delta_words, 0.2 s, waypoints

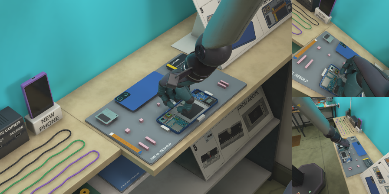R 25 798 888, 6 100 -8, -71 10 70, 4, tips 17 33 106, 18 61 108, 7 43 74, -10 41 65, -22 39 59. Camera 834, -4 64 76, 100 6 0

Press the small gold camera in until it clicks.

R right 12 up 1 near 7 tipnear 2 tipright 4 close 1t500500500i500500499m500500501r500500501l500500500
